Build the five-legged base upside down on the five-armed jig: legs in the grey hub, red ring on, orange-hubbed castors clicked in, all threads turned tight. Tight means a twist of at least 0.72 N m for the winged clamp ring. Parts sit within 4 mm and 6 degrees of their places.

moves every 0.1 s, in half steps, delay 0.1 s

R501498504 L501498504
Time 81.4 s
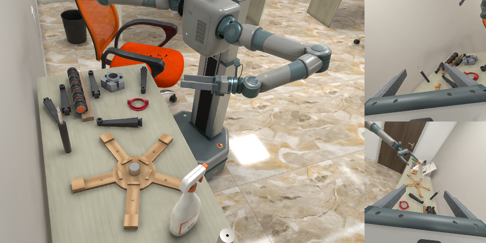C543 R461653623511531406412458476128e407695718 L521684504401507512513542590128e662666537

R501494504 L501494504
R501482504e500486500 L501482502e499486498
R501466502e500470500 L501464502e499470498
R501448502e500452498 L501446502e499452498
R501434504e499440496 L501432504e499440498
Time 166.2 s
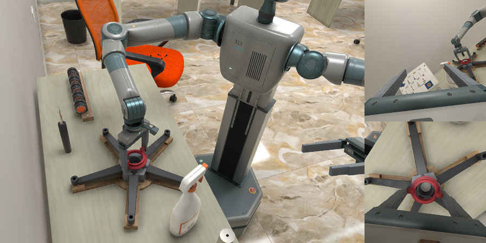C543 R480749454500600500443500418108e452659532 L610657388401507484489541590128e737639459

R497500505
hold
hold
R500498502
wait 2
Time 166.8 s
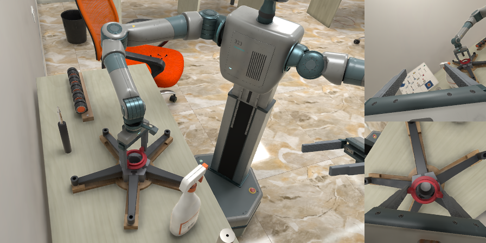C543 R479749454500600500443500418108e452660532 L610657388401507484489541590128e737639459

R500502502
R500508502
R500516502
R500520502
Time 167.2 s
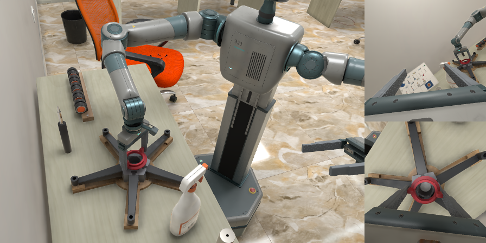C543 R479750454500600500443500418108e452660532 L610657388401507484489541590128e737639459

R500522502
R500520502
R500516502e503504495
R500510502500502500500
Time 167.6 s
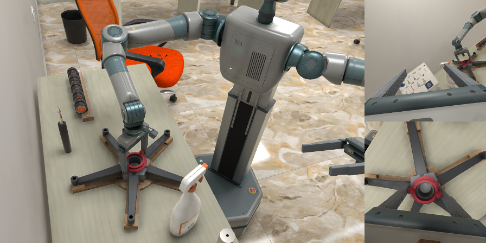C543 R479754454500600500443500418108e452662532 L610657388401507484489541590128e737639459

R500506502500518500500
R500506502498542500500
R499506504498580500500
R499506504498612500500
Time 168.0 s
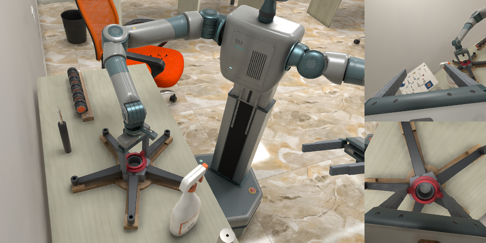C543 R479754454499600500430500429108e453661531 L610657389401507484489541590128e737639459

R499506504498636500500
R499506504498646500500e500508500
R500506502498650500500
R500506502498644500500
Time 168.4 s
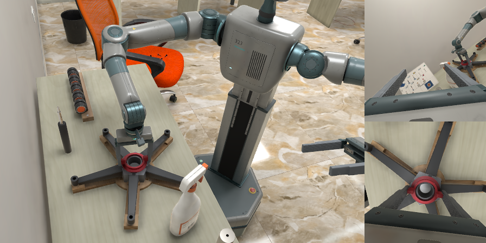C543 R479754454500600500400500495108e453662531 L610657388401507484489541590128e737639459

R500506502498606500500
R500506502498562500500
hold
hold
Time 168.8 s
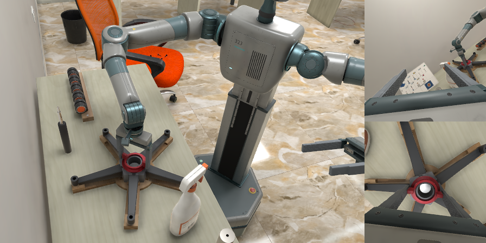C543 R479754454500600500408500540108e453663531 L610657389401507484489541590128e737639459

hold
hold
R499502504498502500515
R497498497e504494493
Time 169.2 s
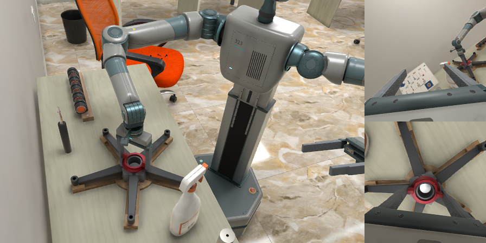C543 R479754454500600500409500541123e453663531 L610657388401507484489541590128e737639459

R486484472
R482472446
R505474442
R537480455500498500500
